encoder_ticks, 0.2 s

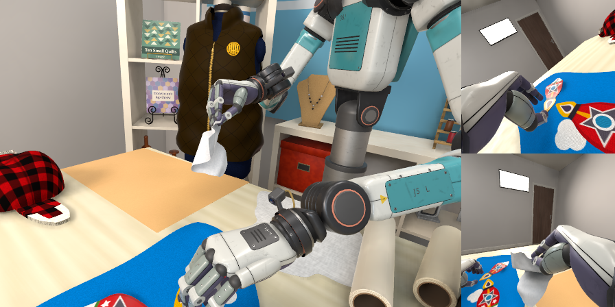R joints 26 16 -68 116 -22 -53 92, 418 174 1001, 31 69 -66, 90 1 43, 0, tips 14 46 122, 21 52 120, 3 50 124, -13 48 120, -28 50 106. L joints -15 31 9 93 6 -18 37, 465 455 820, 48 5 -87, -82 -33 -47, 22, tips 15 -29 122, 21 -66 123, 4 -66 123, -12 -67 119, -28 -69 108. Torso joints 502. Camera 481 741 1122, -15 -93 -32, -99 14 6
2346,2235,1274,3370,1792,1448,3094,0,14,46,122,21,52,120,3,50,124,-13,48,120,-28,50,106,1882,2397,2152,3106,2114,1844,2465,22,15,-29,122,21,-66,123,4,-66,123,-12,-67,119,-28,-69,108,502

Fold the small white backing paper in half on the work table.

2346,2235,1274,3369,1791,1449,3094,0,23,86,91,19,29,109,6,34,115,-13,48,120,-28,51,106,1844,2472,2137,3163,2182,1816,2481,22,15,-29,122,21,-67,123,4,-66,123,-12,-66,119,-28,-68,108,502
